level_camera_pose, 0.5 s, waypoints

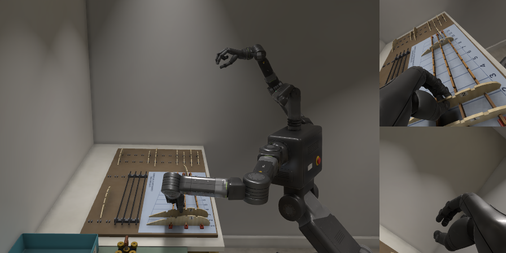R 169 221 1785, -70 71 -12, -70 -71 -12, 14, tips 15 32 125, 23 62 125, 7 61 125, -10 40 66, -22 40 59. L -10 752 1219, 18 98 11, 13 8 -99, 0, tips 14 -39 124, 25 -52 126, 5 -54 125, -10 -43 56, -22 -41 51. Base. Camera 820, 1 31 95, 100 -4 0
R542555696430571488430429488014t500500500i500500500m500500500r500500500l500500500 L498688555518598511513508401000t500500500i500500500m500500500r500500500l500500500 B500500500

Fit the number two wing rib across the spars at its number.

R542555696430571488430429488015t500500499m500501500r500500499 L498692555517598510513508401000t503482492i497510496m500509495
